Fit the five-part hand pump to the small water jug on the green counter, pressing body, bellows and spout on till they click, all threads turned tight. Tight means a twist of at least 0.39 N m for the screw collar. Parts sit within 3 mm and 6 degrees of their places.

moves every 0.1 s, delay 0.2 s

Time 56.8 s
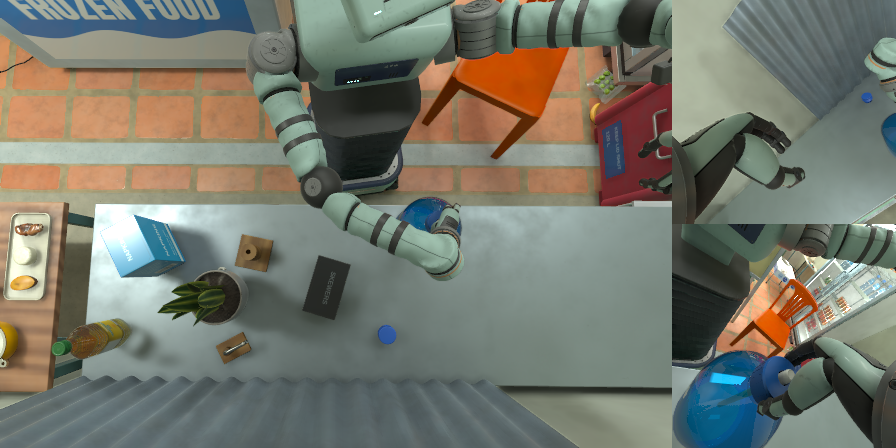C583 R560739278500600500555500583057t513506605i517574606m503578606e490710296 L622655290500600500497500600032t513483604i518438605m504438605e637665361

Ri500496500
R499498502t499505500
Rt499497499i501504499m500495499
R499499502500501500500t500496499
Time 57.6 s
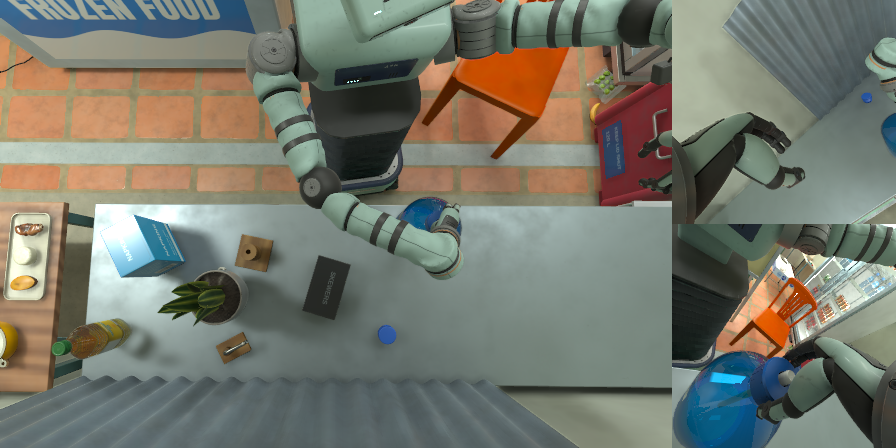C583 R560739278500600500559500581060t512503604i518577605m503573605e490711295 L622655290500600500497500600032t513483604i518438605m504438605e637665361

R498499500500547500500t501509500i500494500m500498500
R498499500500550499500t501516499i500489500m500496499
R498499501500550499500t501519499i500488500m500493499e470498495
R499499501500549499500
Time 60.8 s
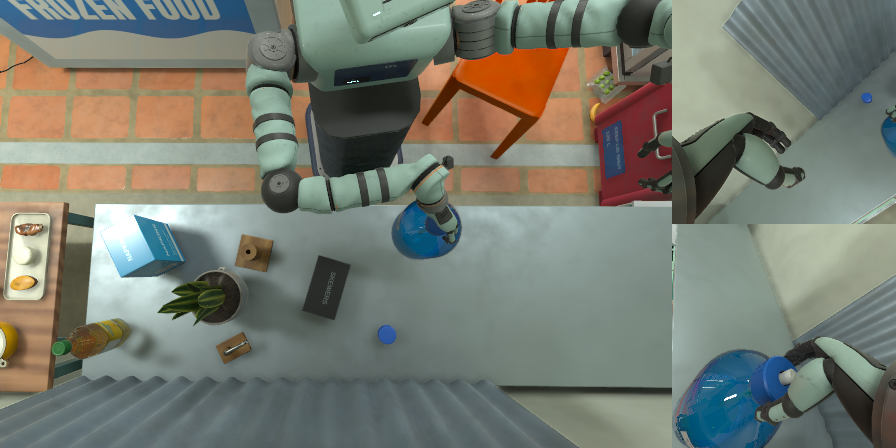C583 R560739278499600500559500419064t513501604i517576605m503578605e472698291 L622655290500600500497500600032t513483604i518438605m504438605e637665360

R499499500501449499500t500501500
R499499500501448499500
R499499501500448499500
R499498502500448499500
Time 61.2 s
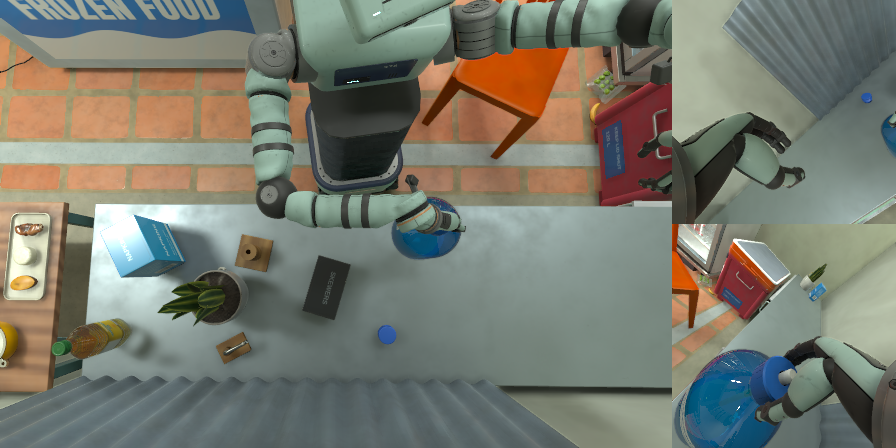C583 R560739278499600500599501484065t513501604i517577605m503578605e467711290 L622655290500600500497500600032t513483604i518438605m504438605e637665360

R499499502500449500500
R499499501499449500500
R499498502499452500500
R499498502499470500500
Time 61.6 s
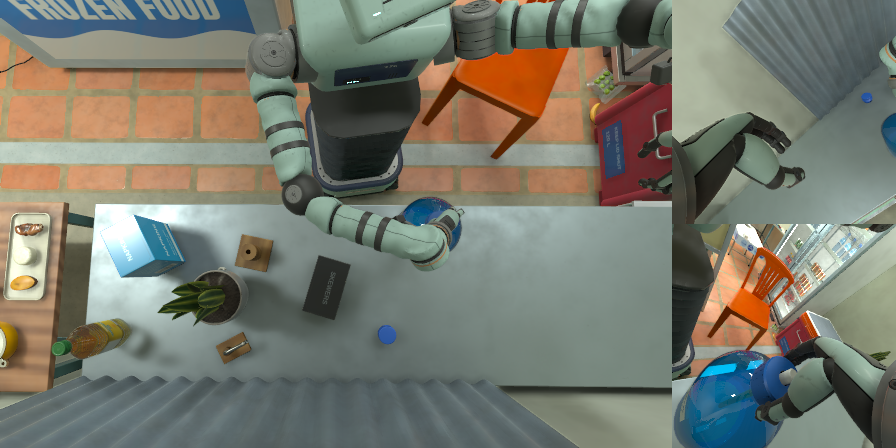C583 R560740278500600501574500567064t513501604i517577605m503578605e480714292 L622655290500600500496500600032t513483604i518438605m504438605e637665360

hold
hold
hold
Rt500503500i500498500m500497500
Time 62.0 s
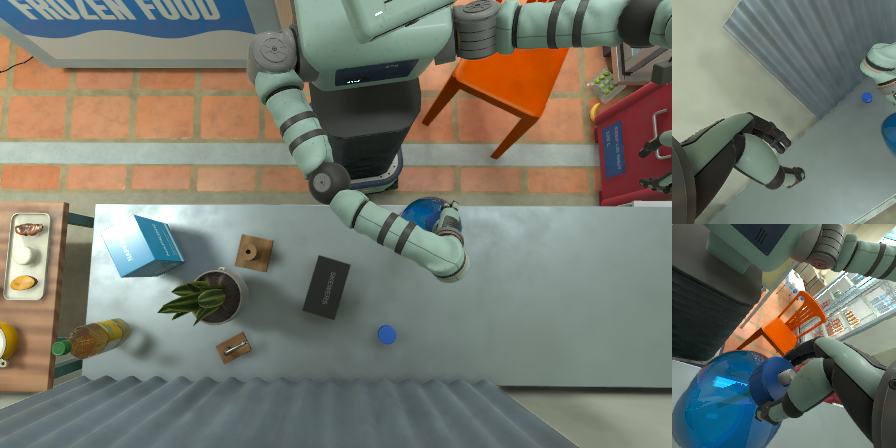C583 R561740278500600500545499589064t513501604i517577605m503578605e494709297 L622655290500600500497500600032t513483604i518438605m504438605e637665360

R499498502500502500500t500505500i500496500m500495500
R499498502500507500500t500505500i500496500m500495500
R499499501500514500500t500505500i500496500m500495500
R498499501500530500500t501500500i500495500m500495500
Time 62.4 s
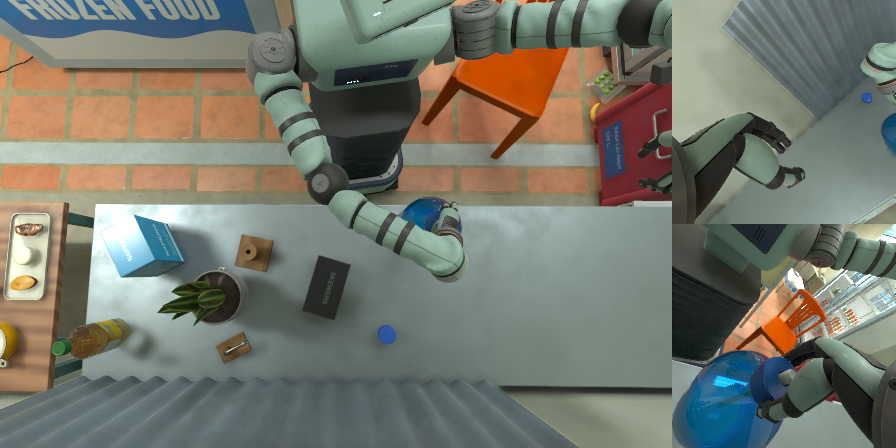C583 R560739278500600500548500588058t513504604i517575605m503575605e494709297 L622655290500600500497500600032t513483604i518438605m504438605e637665360

R497499501500545500500t501500500i501500500m500495500
R497499501500552500500t501504500i500498500m500499500
R498499501500554499500t501512500i500494500m500497500
R498499501500554499500t502518499i499489500m500494499e469495496
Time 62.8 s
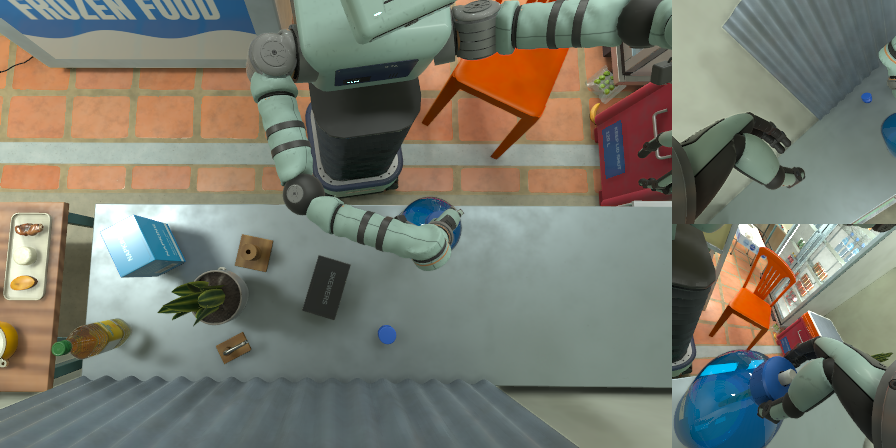C583 R560740278499600500585501552056t512504604i518573605m503572605e480713292 L622655290500600500497500600032t513483604i518438605m504438605e637665360

R499499501500553499500t502519499i499488500m500493499
R499499501500553500500t502518498i499487499m500492499
R499499501500554500500
R499499501500554500500
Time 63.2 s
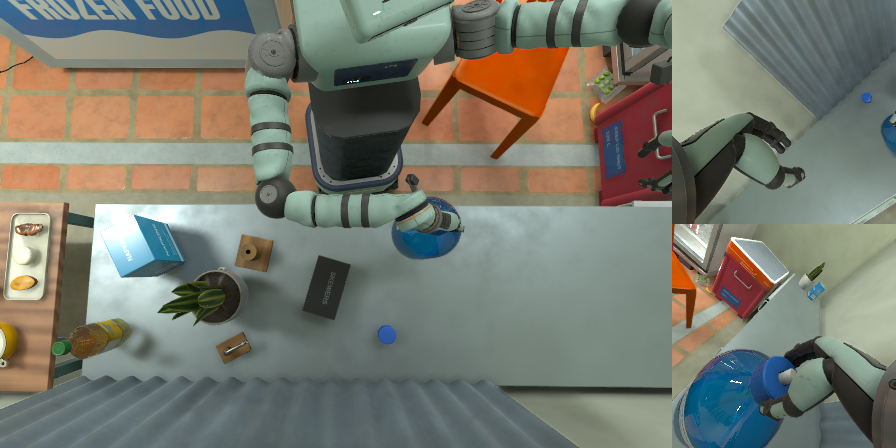C583 R560740278499600500596501473053t512507605i518573606m503572605e466710290 L622655290500600500497500600032t513483604i518438605m504438605e637665360

R499499501500553500500
R499499501499553500500
R499499501499554500500
R499499501500554500500
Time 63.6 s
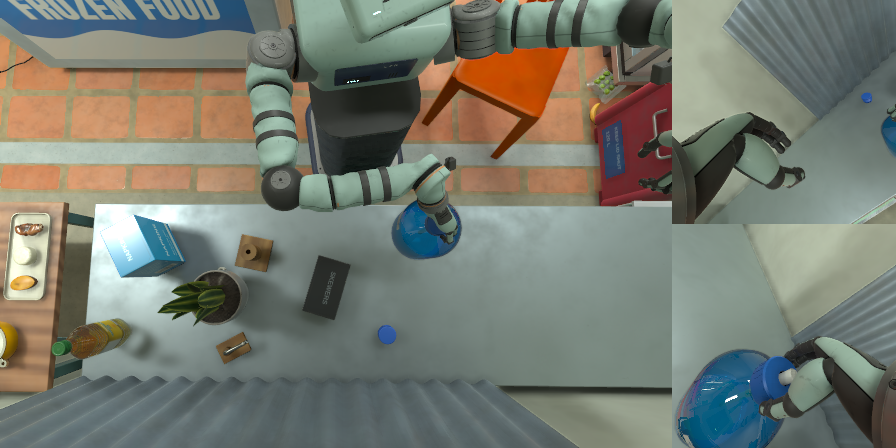C583 R560740278500600501546501411053t511507604i518572605m503572605e472695292 L622655290500600500497500600032t513483604i518438605m504438605e637665360

R499499501500554501500
R499499501500554501500
R499498501499541501500
R499498501499519501500
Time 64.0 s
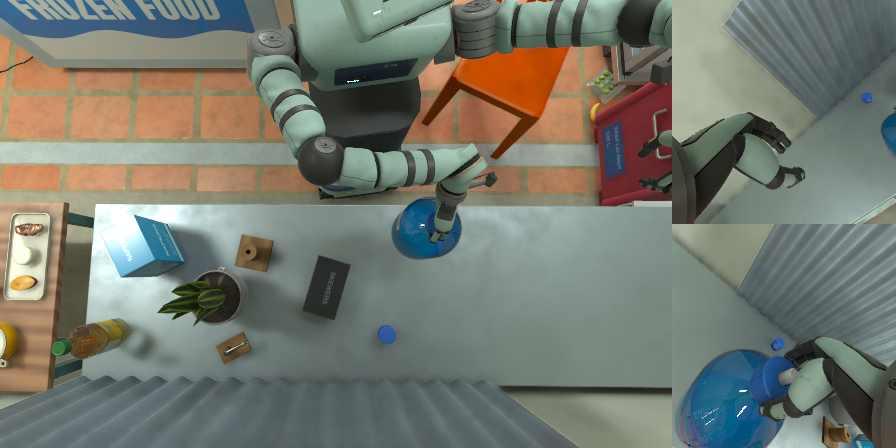C583 R560740278501600501466501406053t511506604i518572605m503571605e492681301 L622655290500600500497500600032t513483604i518438605m504438605e637665360

R498498501
Rt504519498m501493499
hold
Rt502515499i499492500m500495499
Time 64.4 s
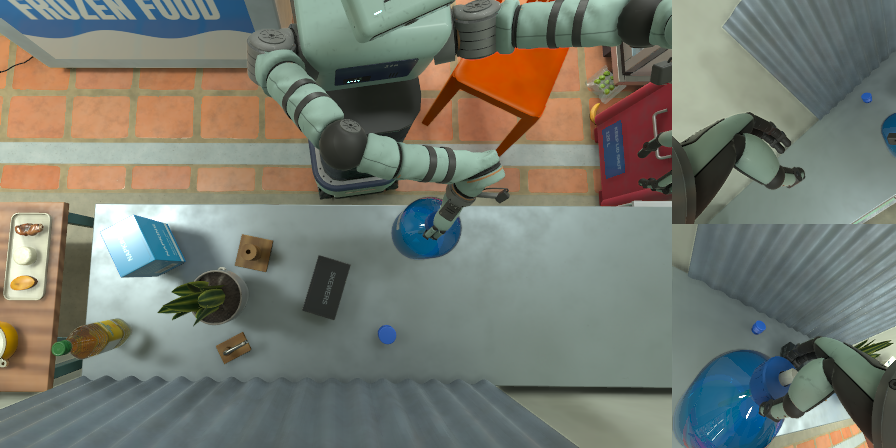C583 R560740278500600500442500419053t511506604i518572605m503571605e502678308 L622655290500600500497500600032t513483604i518438605m504438605e637665360

R499498501500499500500t500505500i500497500m500498500
R499498501500498500500t499499500i500501500m500501500
R499498501500494500500t499499500i500501500m500501500
R499498501500486500500t500498500i500502500m500502500e489506490
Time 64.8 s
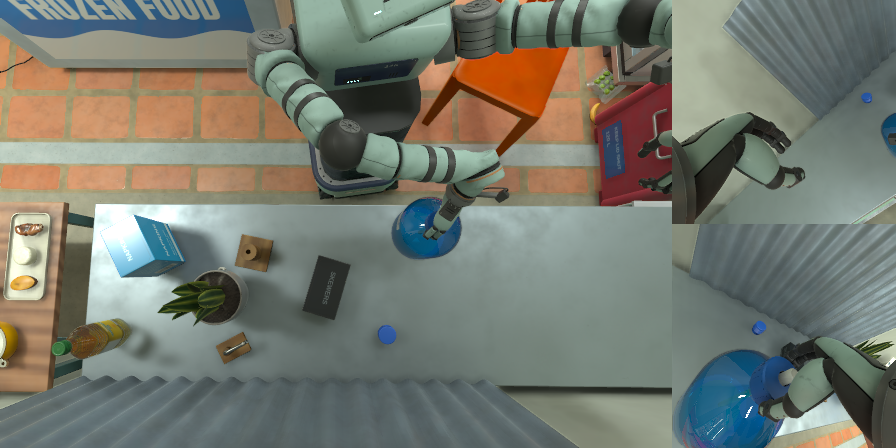C583 R560740278500600500443500418054t512505604i518572605m503572605e502678308 L622655290500600500497500600032t513483604i518438605m504438605e637665360

R498499501500471500500t500498500i500502500m500503500
R498499501500456500500t500496500i500504500m500505500
R498499501500450499500t500497500
R498498501500449499500t501498500i500502500
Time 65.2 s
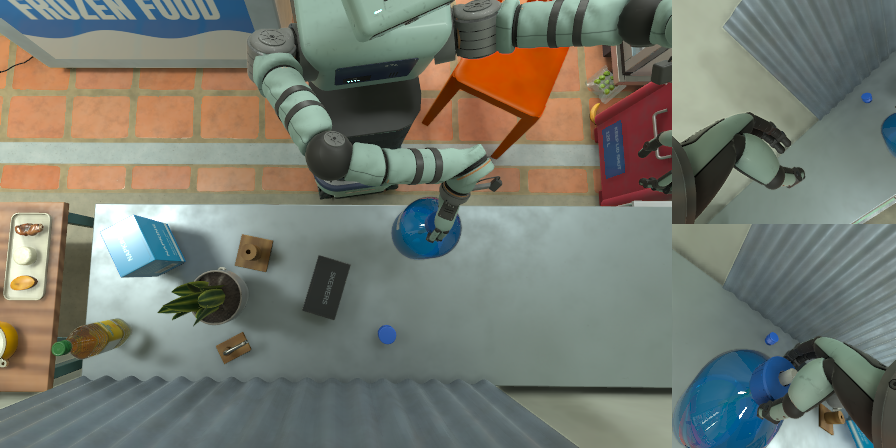C583 R560740278499600500465500406058t512504604i518575605m503574605e495680304 L622655290500600500497500600032t513483604i518438605m504438605e637665360

R498498501500448500500
R499499501501448500500
R499499501501449500500
R499499500500449499500e478539494
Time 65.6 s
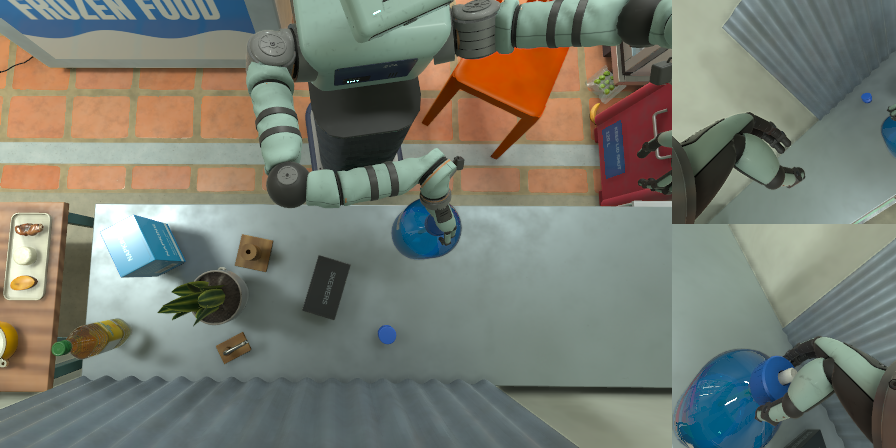C583 R560740278499600500550500413064t512501604i518578605m503578605e476692293 L622655290500600500497500600032t513483604i518438605m504438605e637665360

R499499500501449499500
R498500500501448500500
R499499501500448500500
R499498501500449499500
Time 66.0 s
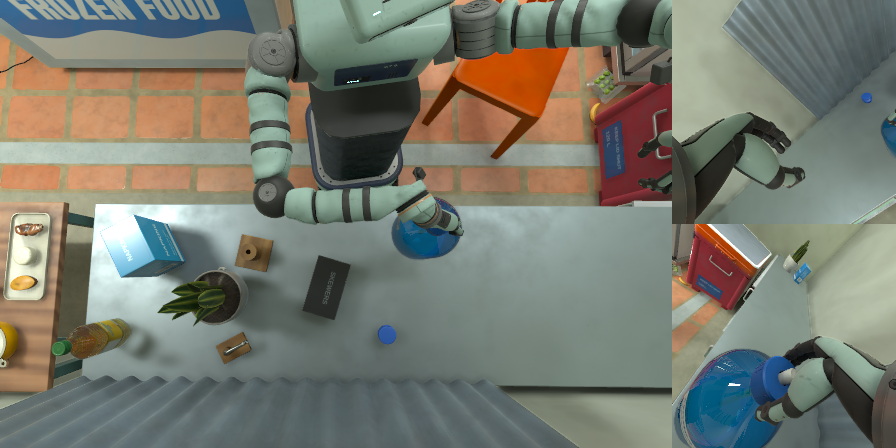C583 R560740278499600500597501474064t513501604i518578605m503578605e466708290 L622655290500600500497500600032t513483604i518438605m504438605e637665360

R499498501500449499500
R499499502500448500500
R499499502500448500500
R499498502500452500500
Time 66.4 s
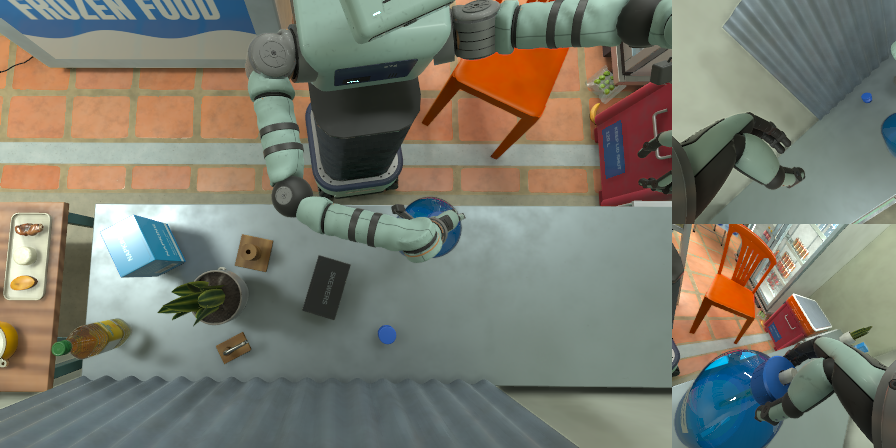C583 R560740278500600500586500551064t513501604i518578605m503578605e474714291 L622655290500600500496500600032t513483604i518438605m504438605e637665360

R499498502499470500500
hold
hold
hold
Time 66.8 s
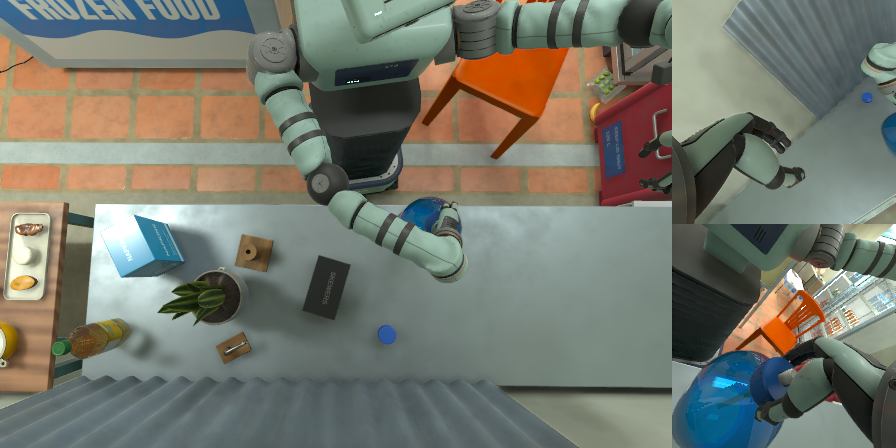C583 R560740278500600501545499589064t513501604i518578605m503578605e493709297 L623655290500600500497500600032t513483604i518438605m504438605e637665360

Rt500503500i500497500m501497500
R499499501500502500500t500506500i500495500m501495500
R499499501500507500500i500495500m500495500
R498498502500514500500t500505500i500495500m500495500
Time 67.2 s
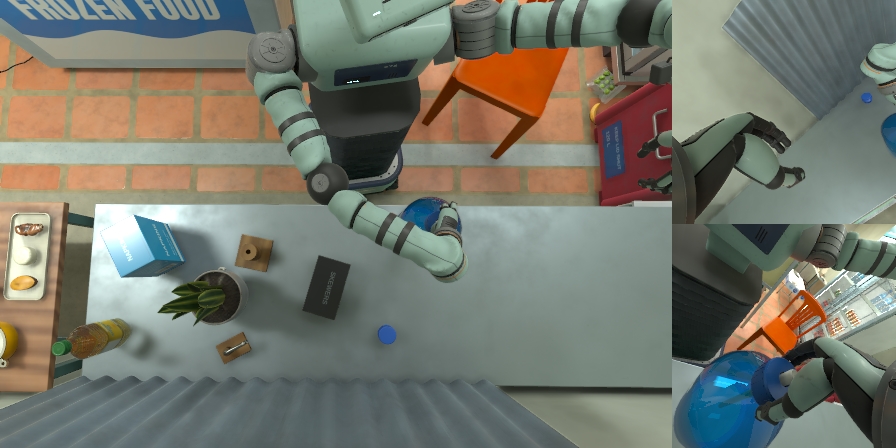C583 R560740278500600500546500589062t513502604i518576605m503576605e494709297 L622655290500600500497500600032t513483604i518438605m504438605e637665360

R498498501499530500500t500501500i500501500m500495500
R498499501499545500500i500499500m500499500
R497499501500552500500t501508500i500495500m500498499
R498499501500554499500t502515499i499489499m500495499
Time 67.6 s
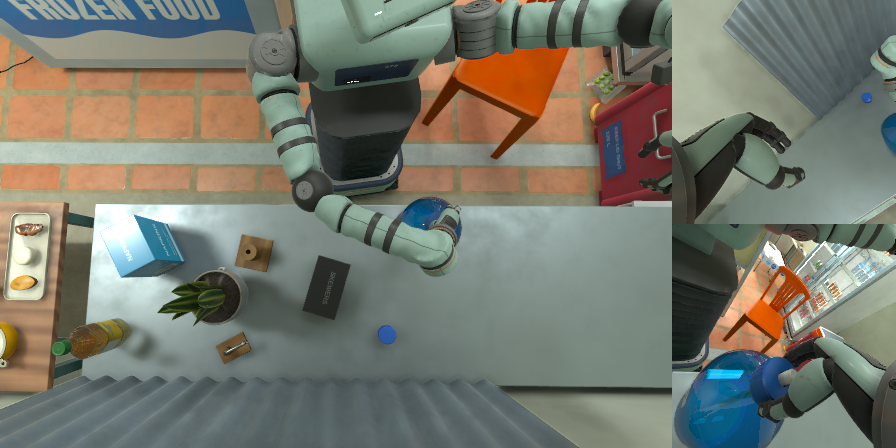C583 R560740278499600499573501568056t512505604i518574605m504573606e485712294 L622655290500600500497500600032t513483604i518438605m504438605e637665360

R499499500500554499500t502519498i499486499m500492499
R499498500500554499500e480483498
R498499501500553499500
R498499501500553499500
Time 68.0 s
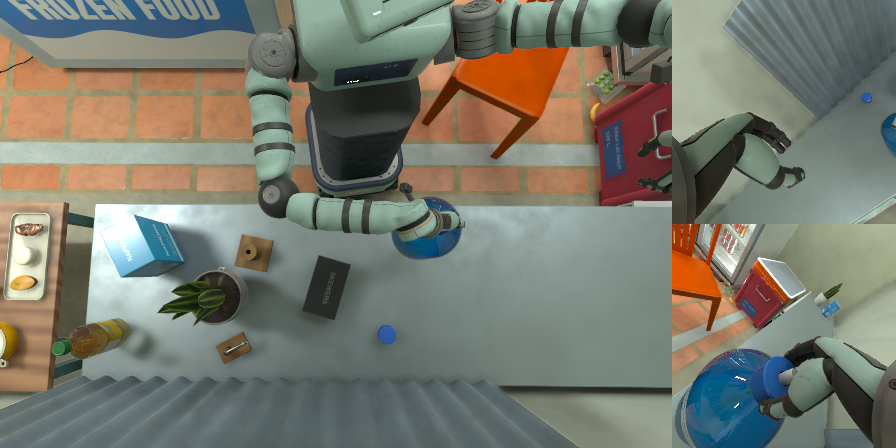C583 R560740278499600500600501493053t513508604i518573605m504573605e468711290 L622655290500600500497500600032t513483604i518438605m504438605e637665360

R498498501500554500500
R498498501500554500500
R499499501499554500500
R498498500499554500500
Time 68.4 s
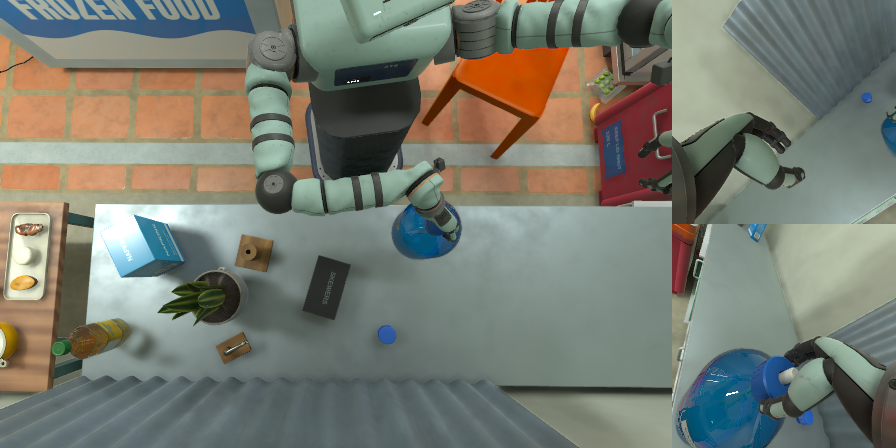C583 R560740278500600501563501422053t513508604i518573605m504573605e469698291 L622655290500600500496500600032t513483604i518438605m504438605e637665360

R498498500499554500500
R498499500499554501500
R498498501500553501500
R498498501499539500500
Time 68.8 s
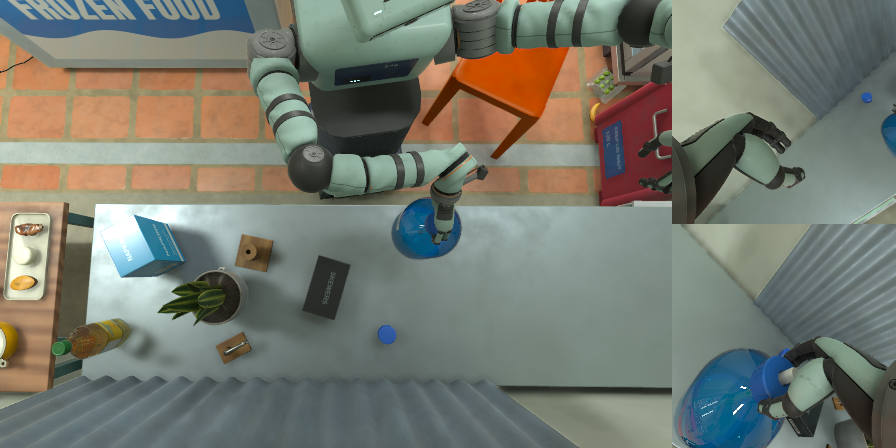C583 R560741278500600501485501401053t514507604i518572605m504572605e487683299 L622655290500600500497500600032t513483604i518438605m504438605e637665360

R498498501499517499500t499518498i499488499m500495499
hold
hold
hold
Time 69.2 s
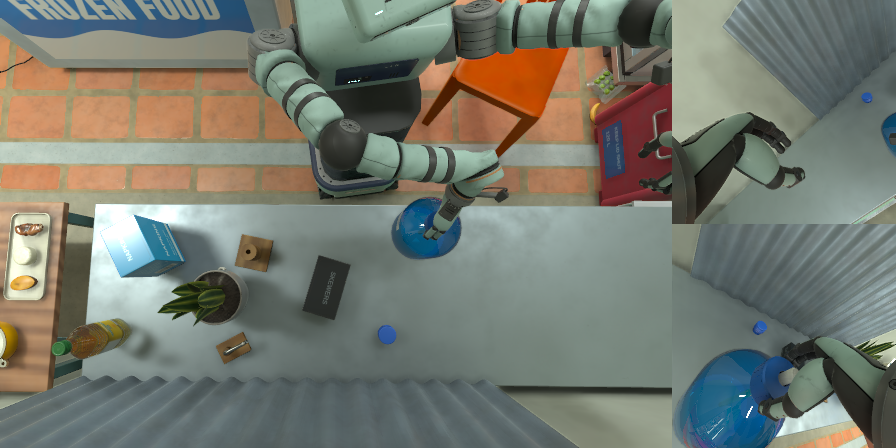C583 R560741278500600500443501418053t513506604i518572605m504572605e501677308 L622655290500600500497500600032t513483604i518438605m504438605e637665360

R499498502500500500500
hold
hold
hold
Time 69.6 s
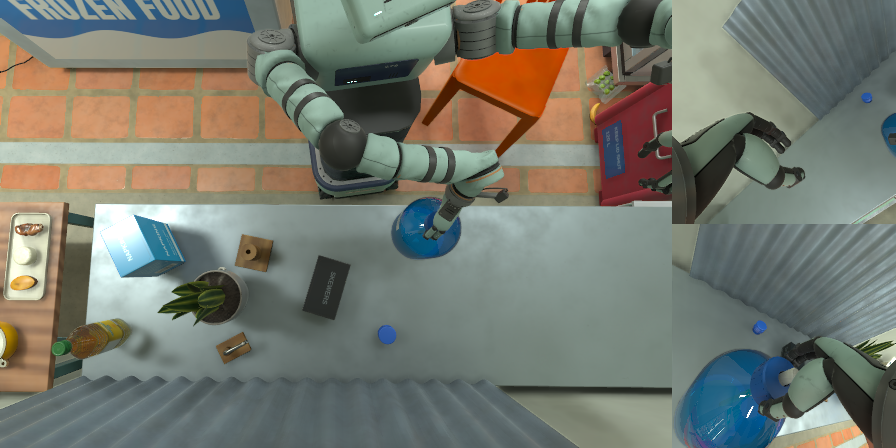C583 R560741278500600500443501418053t512507604i518572605m504572605e502677308 L622655290500600500497500600032t513483604i518438605m504438605e637665360

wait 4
Rt500517499i499489500
R498498501t500508500i500495500m500497500
R497498501499498500500t500499500i500499500m500501500
R497498501499493500500i500501500
R498498501500486500500t499499500i500502500m500502500
R499498501500471500500t499499500i500502500m500503500
R498499501500456500500t499497500i500503500m500504500
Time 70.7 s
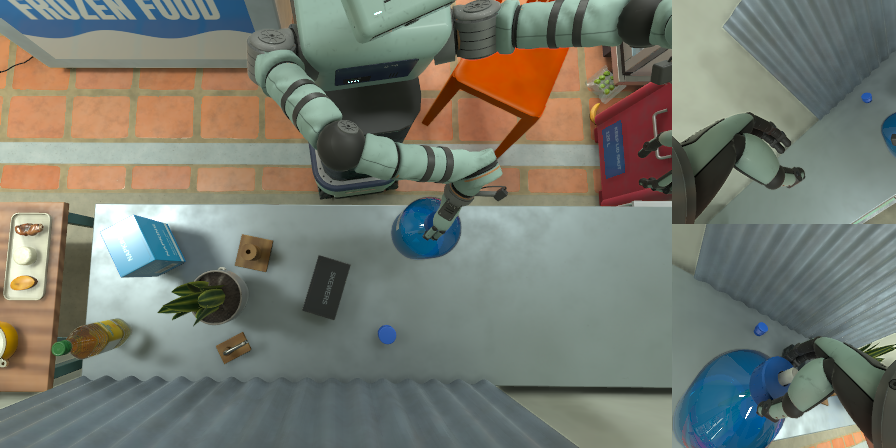C583 R560741278500600500447500415056t513505604i518573605m504573605e500677307 L622655290500600500497500600032t513483604i518438605m504438605e637665360

R498499501500450500500t500496500i500504500
R499498501500449500500t500497500i500502500
R499498501501449500500
R499499501501449499500
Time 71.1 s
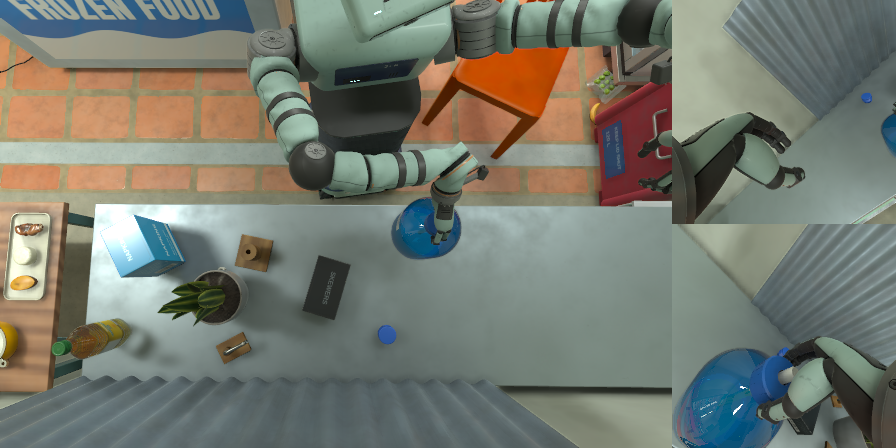C583 R560741278500600500503500400062t512502604i518577605m504577605e485683298 L622655290500600500497500600032t513483604i518438605m504438605e637665360

R499499500500449499500
R498499500500449500500
R499499501501449500500
R499499501501449499500
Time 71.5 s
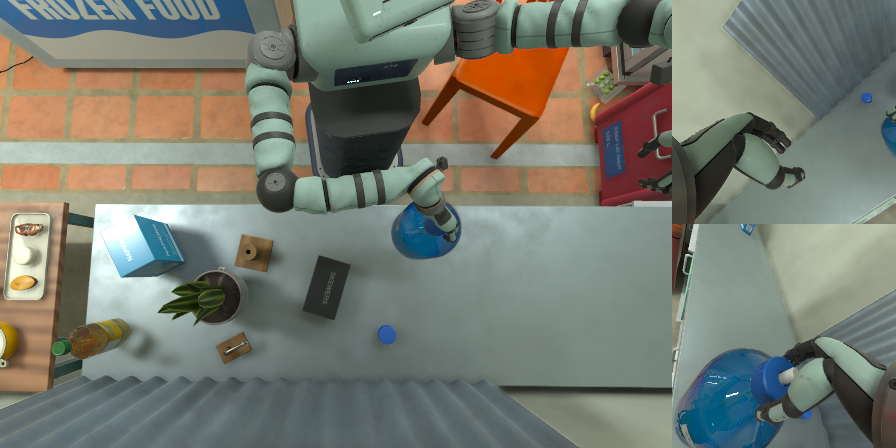C583 R560740278499600500573500432064t513501604i518577605m504577605e468698291 L622655290500600500497500600032t513483604i518438605m504438605e637665360

R499499500500448499500e512530501
R499499500500448500500
R500499501500448500500
R500499502500448500500
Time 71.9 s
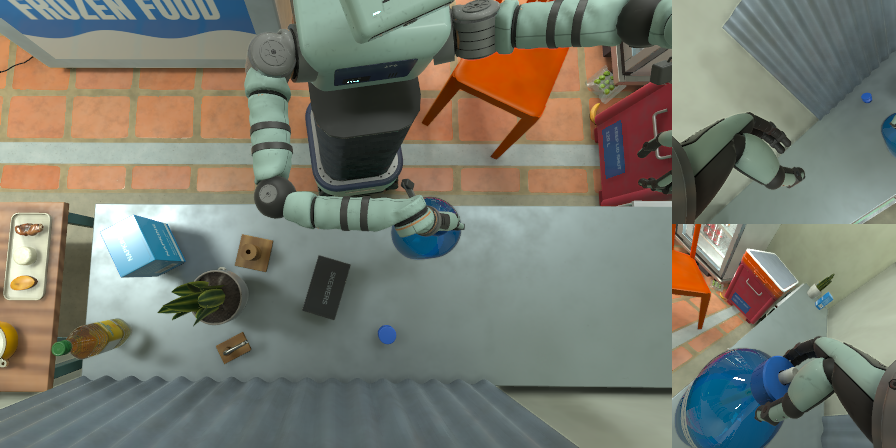C583 R560740278499600500600501504064t513501604i518577605m504577605e467711290 L622655290500600500497500600032t513483604i518438605m504438605e637665361

R499498502500449500500
R499498502500452499500
R499499502499470500500
hold
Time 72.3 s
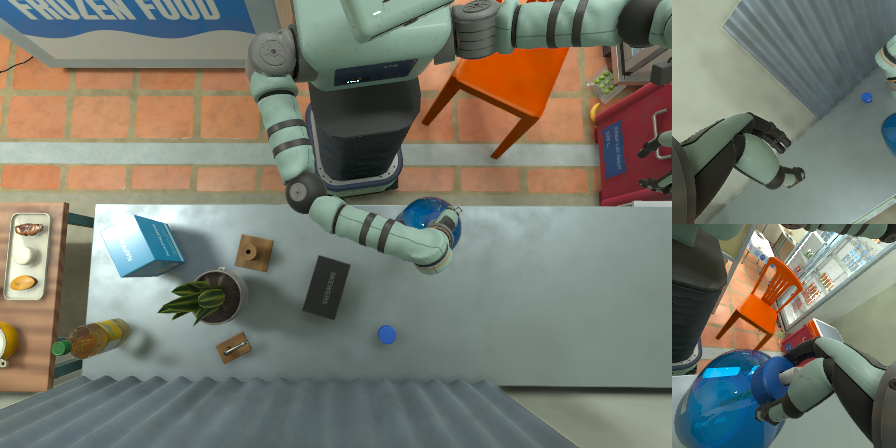C583 R560740278500600501567500574064t513501604i518577605m504577605e485712294 L622655290500600500496500600032t513483604i518438605m504438605e637665361

R497498502499499501500
hold
R498498501
Rt500504500i500497500m500497500
